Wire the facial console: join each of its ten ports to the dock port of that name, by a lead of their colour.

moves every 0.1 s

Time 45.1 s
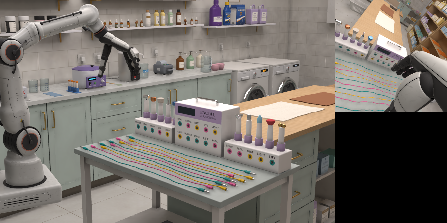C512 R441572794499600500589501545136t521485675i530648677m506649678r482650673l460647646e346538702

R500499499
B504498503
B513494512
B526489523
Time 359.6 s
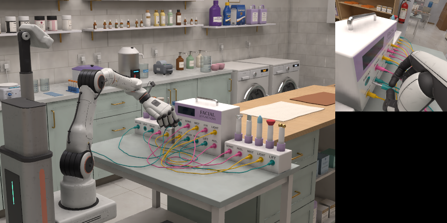C512 R504652847533590526570495429000t525552655i526579657m510564589r486561580l469560573e417575756

hold
R502498501497501502500
R504498504495502504500
R504499504497502504500i500496498m500500501
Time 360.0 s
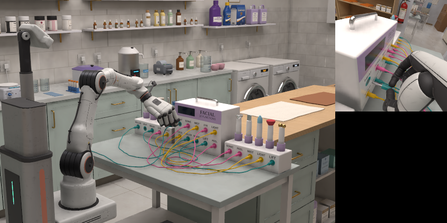C512 R504652847532592524570494429000t525552655i526579657m510564589r486561581l469560573e419577759

R503499502t501505498i501495498r499500499
R502498501t501504498i501496498m499500500l500500499
R502499501t500504498
R503499502l500499500
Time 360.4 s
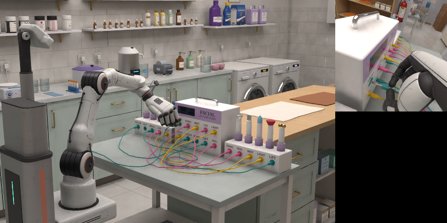C512 R506652849530593522569495428000t525552655i527579657m509564590r485561580l469560572e420578762

R504499503
R504499503
R504499503
R504499503
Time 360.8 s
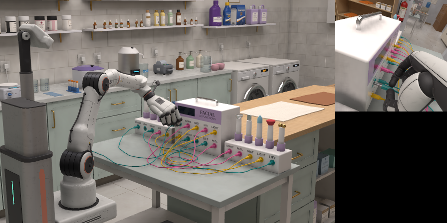C512 R508652850530593522569495428000t525552655i527579657m509564590r485561580l468559573e421579763

R504499503
R503499502
hold
Ri500496498
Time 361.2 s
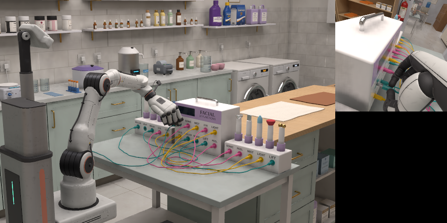C512 R509652852530593522569495428000t524552654i526579657m509564590r485561580l468559573e422580765

Rt502505498
Rt502506498i501495497
Rt502508497i501493496
R501498500i501492496l501501500
R502498501t502508496
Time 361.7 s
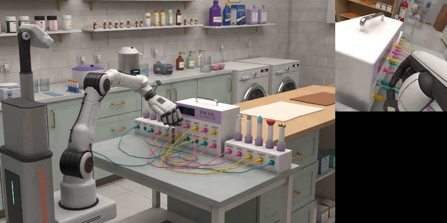C512 R509652852530593522569495428000t524552655i526579657m509564590r485561580l469559572e422580765

R503499501t503509496i502491495
R504500502t502511495i502489494
R504500502t503513494i503488493
Rt503515493i503486492
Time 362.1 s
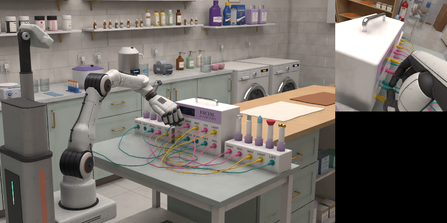C512 R510652853530593522569495428000t524552655i527579657m509564590r485561580l469560572e423581766

Rt503516492i503484491
Rt504518490i503483489
hold
Rt504518491
Rt503513494i503488493
R500499498t501504498i501496498
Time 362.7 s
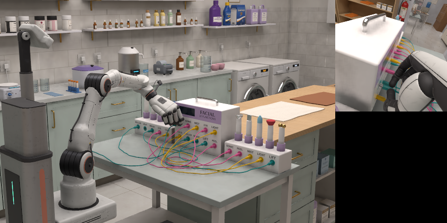C512 R510652853530593522569495428000t524552655i526579657m509564590r485561580l469560572e423581766

R499499497t500499500i500501500
Rt499498500i499502500
R499499498t499498500i499503500
Rt500497500
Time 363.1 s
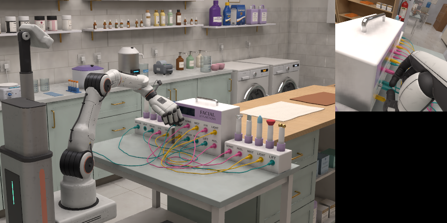C512 R510652853530593522569495428000t523550655i526581657m509564590r485561580l469560572e422581766

R499499498t500494500i499507500m500500503r500499502l500499502
R495500494t501495500i499507500m500499508l501497504
R491501491t501506500i501495500m500498515r501497513l502496512
R491501491i501494500
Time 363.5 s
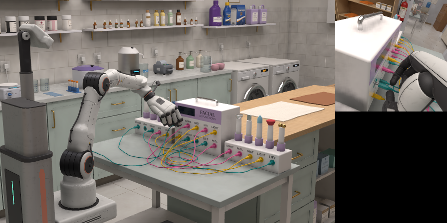C512 R507652851530593522569495428001t524550655i526583657m509561602r486558589l470555581e421580764

R493500494i500494499m500500507
Rt500504500i500494499
R499499498
Rt500502500i501495500
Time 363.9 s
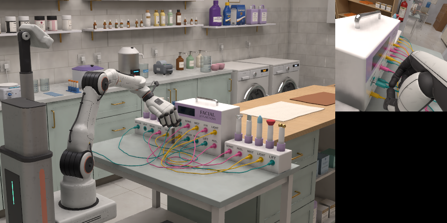C512 R506653850530593522569495428000t524555655i526578657m509561605r486557593l470555585e420579762

Rt500503500i501495500
Rt500504500i501495499
R500499499t500505499i500500499
R502499501t500501499i500498499
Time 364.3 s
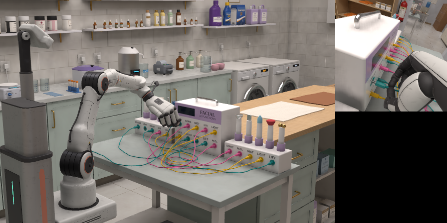C512 R506653850530593522569495428000t524557656i527577658m509562605r486557593l470555585e420579762

R505498503t500503497i500495497m500500499r499500499l500500499
R506498504t501504497i501493497m500500495r499500496l500500496
R506499505
R507499506m500500495r500500496l501501496
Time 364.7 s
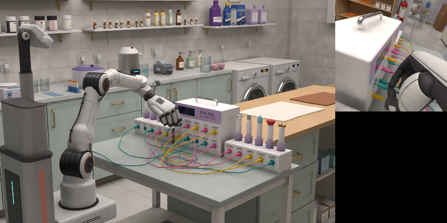C512 R508652851530593522569495427000t522556655i526576657m509562601r486557589l470555581e421580764

R507500507t503506498m500500496r500501496l501501497
R507500507i501493497m500500496l501501497
R507500506t503507497m500500496r500501497l500501497
Rt503508497i502492496m500501496r500501497
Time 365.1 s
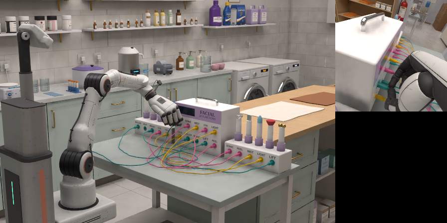C512 R509652853530593522568495427000t522556655i526576657m509562595r486558585l470557577e423581766

Ri502491496m500501497r500501497l500501498
Rt503509496i502491495m500501497r500501497l500501498
hold
R505500504i502490495r500501498l500501498
R501500500t503503498i501497497m500499503r500500502l501499502
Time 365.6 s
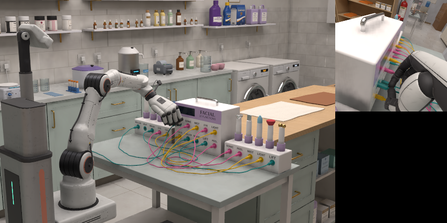C512 R509652853530593522568495427000t522556655i527576657m509563592r486559582l469559575e422581766

R498500497t502492500i499508498m500501506r500497505l501497504
R497500496t502487500i498515499m500499507r499500507l501497509
R496498495t500487501r500500506
R494489493t500493500m500500503r500501505l501500505
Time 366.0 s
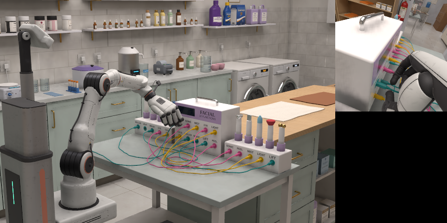C512 R508652852530593522569495428009t525545655i525589656m509562599r486558589l469555583e422580764

R489481491500499500500m499500506
R479479488500496500500r500499502
R468482487500491500500m500500503r500499502
R459493489500486501500m500500501
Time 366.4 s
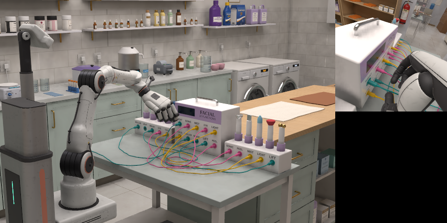C512 R499644848529593524574495433013t524542655i525591657m509562605r486558593l470555585e416575755

R452504492501483501500
R450509493501481501500
R449509493501481501500
R450509493501481502500
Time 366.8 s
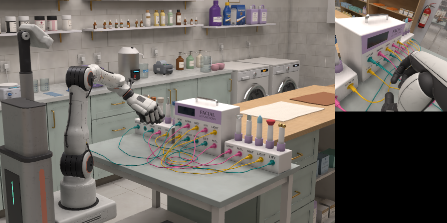C512 R478647845521592532589496455013t524542655i525591657m509562605r486557593l470555585e407569737

R450509493500481502500
R449509493500480502500
R450509494501480502500
R450510494501480502500
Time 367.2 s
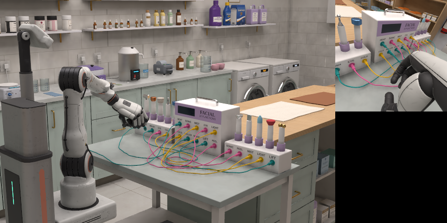C512 R455652843509592537598497483013t525542655i525591657m509562605r486557593l470555585e403568721

R450509494501481502500
R450509495501480502500
R450509495501480502500
R450509495501480502500
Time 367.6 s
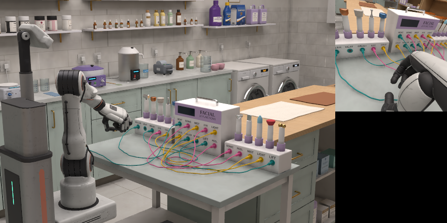C512 R433656841498592540599498511013t525542655i525591657m509562605r486557593l470555585e404570708

R450509495500480502500
R451510495500480502500
R451510495501480503500
R450510496501480503500
